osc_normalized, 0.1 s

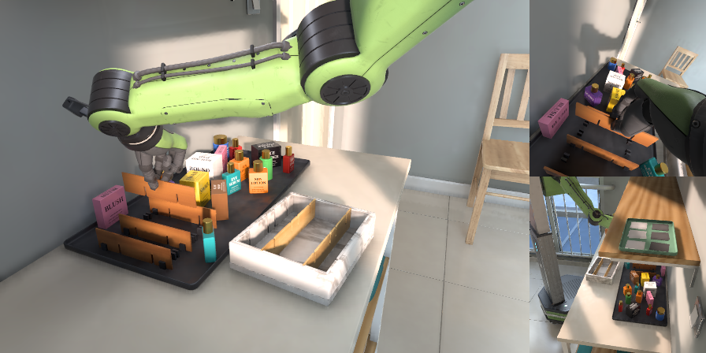R 376 -672 897, 14 -23 -96, -66 -74 9, 0, tips 15 41 124, 24 55 125, 6 54 125, -10 42 56. Base. Camera 365 -11 1189, -25 -87 -41, -96 28 -1

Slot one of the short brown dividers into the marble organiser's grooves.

[0.002, 0.000, 0.040, -0.018, 0.014, -0.001, 1.00, 0.000, 0.000, 0.000, 0.000, 0.000, 0.000, 0.000, 0.000, 0.000, 0.000, 0.000, 0.000, 0.000, 0.000, 0.000]
